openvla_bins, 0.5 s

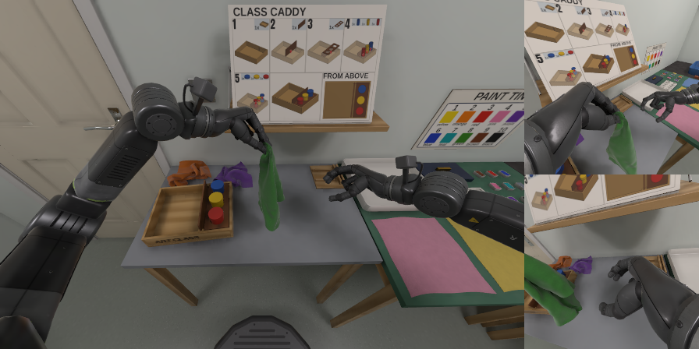R 198 39 520, -76 42 49, 8 -69 72, 55, tips 15 12 124, 24 82 125, 7 82 125, -10 41 66, -21 39 59. L 4 -69 430, 65 60 47, -37 79 -50, 0, tips 15 -39 126, 24 -49 125, 6 -47 126, -10 -43 56, -22 -42 51. Base. Head 0 42. Camera 612, 0 -72 -70

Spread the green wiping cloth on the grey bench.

128 128 128 128 128 128 146 128 128 128 128 128 128 128 128 128 128 128 128 128 128 128 128 129 127 159 153 162 0 128 128 128 128 128 128 128 128 128 128 128 128 128 128 128 128 128 128 128 128
